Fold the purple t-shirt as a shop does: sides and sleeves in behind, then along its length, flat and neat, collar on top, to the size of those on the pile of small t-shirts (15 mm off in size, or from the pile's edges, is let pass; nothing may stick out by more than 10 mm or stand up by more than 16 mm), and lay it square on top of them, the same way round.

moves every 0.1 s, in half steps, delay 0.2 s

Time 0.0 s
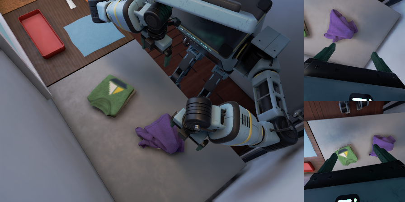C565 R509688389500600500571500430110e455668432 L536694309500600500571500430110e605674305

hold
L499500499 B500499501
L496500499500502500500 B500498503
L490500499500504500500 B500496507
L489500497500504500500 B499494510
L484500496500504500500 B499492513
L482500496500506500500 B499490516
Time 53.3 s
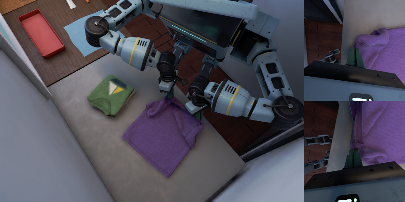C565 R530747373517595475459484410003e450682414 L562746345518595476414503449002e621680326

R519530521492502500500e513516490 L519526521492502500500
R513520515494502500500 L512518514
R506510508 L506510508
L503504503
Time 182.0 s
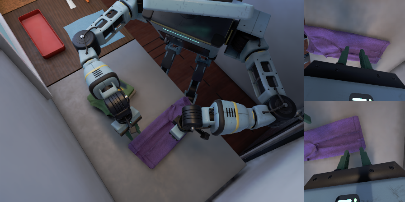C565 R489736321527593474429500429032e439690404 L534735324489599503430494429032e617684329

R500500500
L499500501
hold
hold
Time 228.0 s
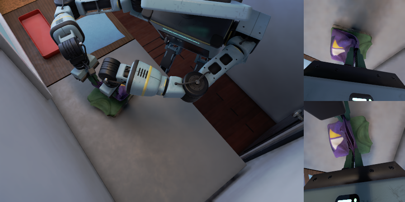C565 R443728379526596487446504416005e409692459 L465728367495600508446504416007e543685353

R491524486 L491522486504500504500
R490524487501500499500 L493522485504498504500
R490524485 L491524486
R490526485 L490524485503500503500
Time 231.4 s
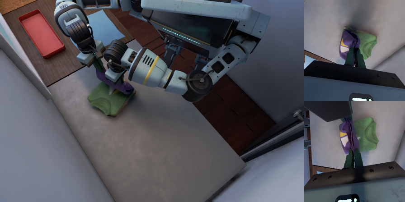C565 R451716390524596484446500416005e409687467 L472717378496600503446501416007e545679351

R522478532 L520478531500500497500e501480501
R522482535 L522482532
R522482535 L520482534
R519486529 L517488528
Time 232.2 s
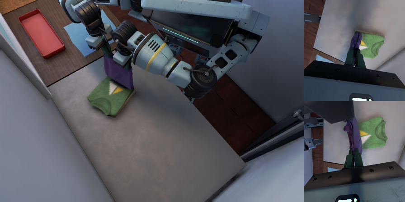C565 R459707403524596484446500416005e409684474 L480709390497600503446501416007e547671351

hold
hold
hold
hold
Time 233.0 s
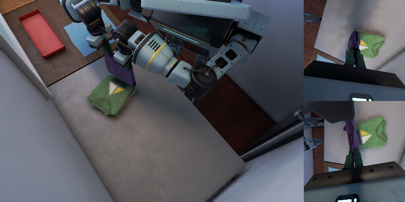C565 R460707404525596485446500416005e409684474 L481709391498600503446501416007e547671351

hold
hold
hold
hold
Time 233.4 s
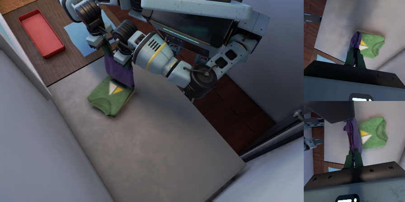C565 R460707404525596485446500416005e409684474 L481709391498600503446501416007e547671351

hold
hold
hold
R501506501 L501506501
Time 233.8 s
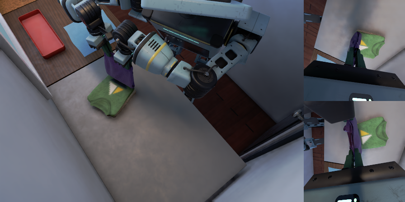C565 R460707404525596485446500416005e409684474 L481709391498600503446501416007e547671351

R503514503 L501514504
R503520503 L501520504
R500520500 L500520500
R493518493 L496518493
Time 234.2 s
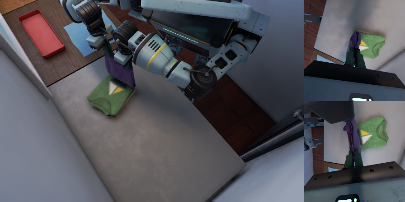C565 R460709404525596485446500416005e409684474 L481710391498600503446501416007e547672351

R488514483 L490514485
R486512478 L487512479
R484512476 L487510476
R486512478 L487512479
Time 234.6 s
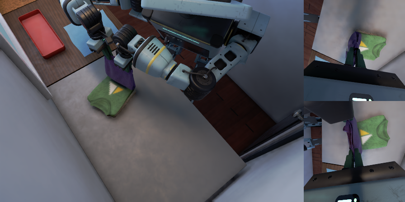C565 R459712403525596485446500416005e409685474 L480714390498600503446501416007e547674350

R487514479 L487514479500500503500
R487514479 L487514482
R487516479 L488514480
R488516480 L488516483501498501500
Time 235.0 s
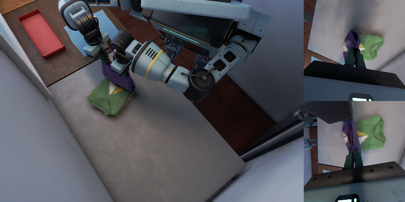C565 R456715398525596485446500416005e409687472 L477716386497600503446501416007e547676350

R488516480e500498492 L488516483
R487516482e501498490 L490516482
R488518483 L488516483501500501500
R488520483 L488518483
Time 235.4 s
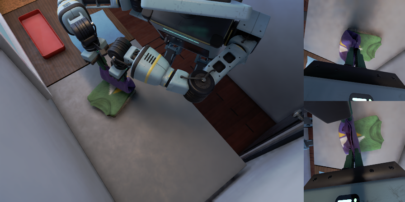C565 R453719393525596485446501416005e409688469 L474720381496600504446501416007e547678350

R488518483501500499500 L490520485
R488518483 L490518485501500501500
R490520485 L490518485
R490520485 L490518485503500500500
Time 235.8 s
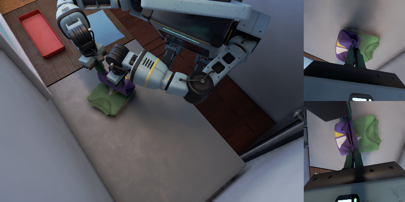C565 R451723390525596485446501416005e409689468 L472724377496600505446501416007e546681350

R490520482500500500500 L491518486
R490520482 L490518485501500501500e500504500
R490520485501500499500 L490520485503500503500
R490520485 L491518483503498503500
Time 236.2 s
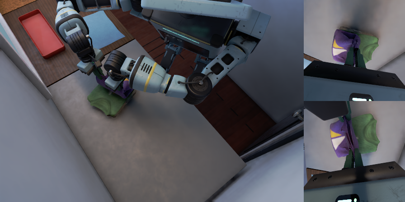C565 R448727386525596486446502416005e409691465 L470728374495600506446503416007e546683350

R488520483 L490518485503498503500
R488520483 L490518485503500503500
R490520485503500500500 L491518486503500503500
R490520485 L490518485503500503500
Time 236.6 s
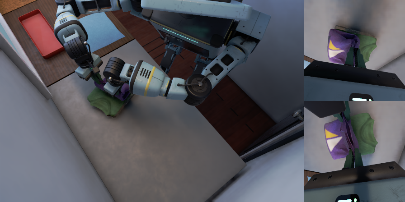C565 R446732382526596486446503416005e409693463 L468732371493599509446504416007e546685350

R488518483 L490518485503500503500
R490518482 L490518485503500503500
R490520482501500499500 L490518485503498503500
R488520483 L490518485503498503500
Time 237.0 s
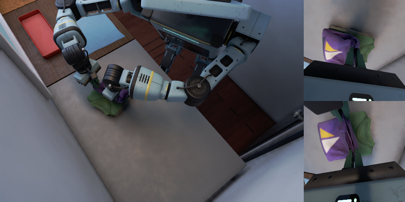C565 R444736379526596488446504416005e410695460 L465736367492599511446505416007e546688350

R488518483 L490518482504500501500
R488518483 L490516482
R488518483 L490516485500500503500
R491514486 L490512487500500503500
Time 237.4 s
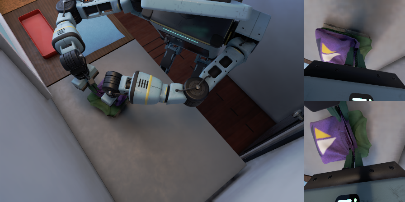C565 R441740375527596488446505416005e410697457 L463740364490599514446506416007e545691351

R493508487 L493510490
R496504493 L497504494
hold
hold
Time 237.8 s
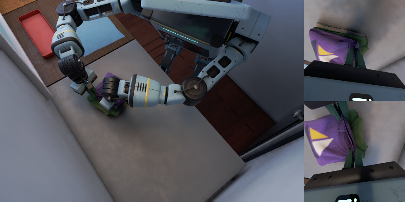C565 R439743372527596488446505416005e411698454 L461742361489598514446506416007e544692352

hold
R500500500501500499517 L500502500501500501515
hold
L500500500
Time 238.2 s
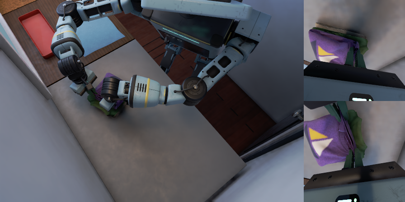C565 R439743372527596488446505416005e411699454 L461742361489598514445506416007e544692352

R500500500
hold
hold
hold
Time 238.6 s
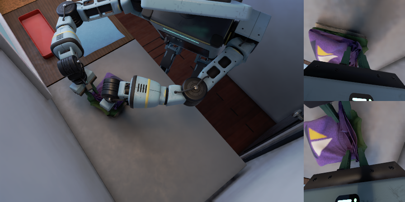C565 R439743372527596489446506416022e411699454 L461743361488598515445506416022e545693352

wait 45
R496504493492500506500 L494504492492500506500
R491508486485500510500 L490508485486500512500
R490506485486500509500 L488506483489500511500
R490504485490500507500 L488506483492500509500
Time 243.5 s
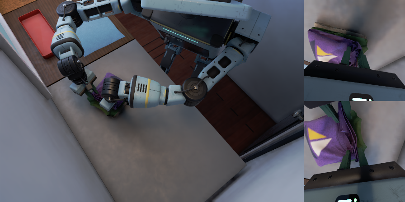C565 R439744371526596487446503416022e411699454 L461743360487598513445503416022e545693352

R490504485492500506500 L488504483493500507500
R490504485493500504500e499494499 L488502483493500507500
R490502485494500503500 L491502483496500507500e503494494
R490502485496500501500 L491502483497500506500
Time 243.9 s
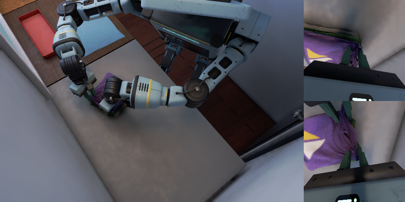C565 R437745368520596478446493416022e411699456 L458744356480598505445493416022e546693350

R490502485496500501500 L491502483
R491502486497500503500 L490504485497500503500
R491500486497500503500 L488502486
R491500486 L490502485497500503500
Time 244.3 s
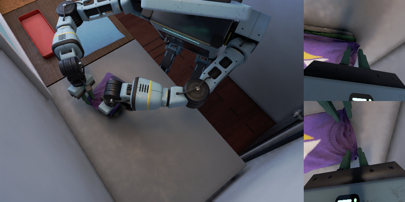C565 R434746364519595475446489416022e411699454 L456744353476597503446489417022e546692350

hold
R497500497499500501500 L499502496
hold
hold
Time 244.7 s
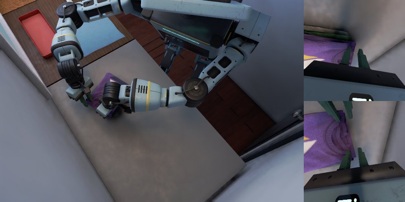C565 R433746362518595474447487417022e411699453 L454745350474597501446487417022e545693351

R499476496 L496474496501500501500
R496450493 L494450492503500503500
R500438500501500499500 L499438499504500501500
R509442511503500497500 L506440508
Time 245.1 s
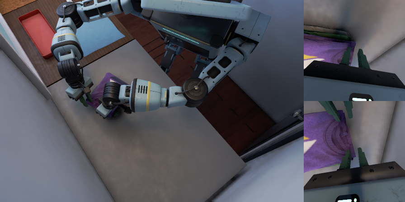C565 R432744362517595474447486417022e411698453 L454743350474597502446487417022e545692351

R517444525503500497500 L512442520504500499500
R520448534504500499500 L517450525
R513470524504500499500 L513468518501500499500
R506490508
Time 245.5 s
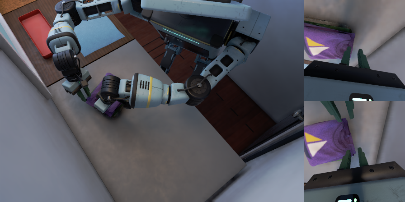C565 R434731364518595475446488416022e411694453 L455730351474596505446489416022e546686350

hold
hold
R509500514500500500505 L507500515500500500505e506492494
R520502531 L519502532499500499500
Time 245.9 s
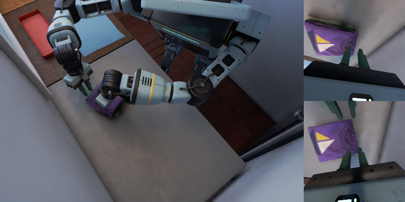C565 R436727367519595476446490416022e410692454 L457726353474597505446490416022e547684349

R532504548500500503500 L530502549496500496500
R540506559 L538506562496500496500
R543508564500500503500 L541508564496500496500
R542512566500500503500 L541512564496500496500
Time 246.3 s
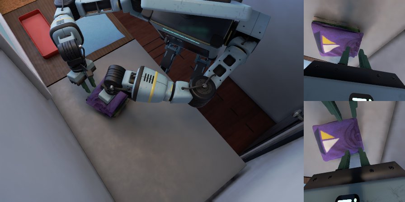C565 R440727373518595476446489416027e409692459 L460726360476597504446489417027e549683347

R541516564500500503500e498492548 L539514563497500494500e506496497
R539520560500500503500e501492545 L539518563497500494500e503496497
R539528560500500503500 L539524560496500496500e500502500
R538534556 L536532557497500497500
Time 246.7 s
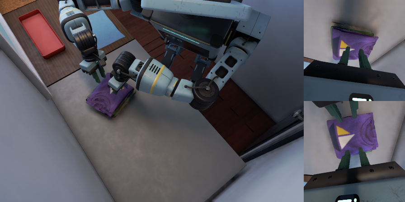C565 R449730387516596475446487417027e409692470 L469729374478598500446488417027e552683345

R529530545501500501500 L529532545497500497500
R520524531 L520524534
R512514517 L512512517
hold
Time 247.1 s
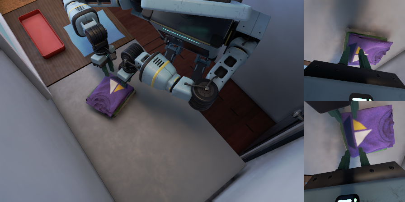C565 R457736399514596475447486417027e409692478 L477735386481598497446487417027e552685345

R500500500500500500500 L500502500
hold
hold
hold
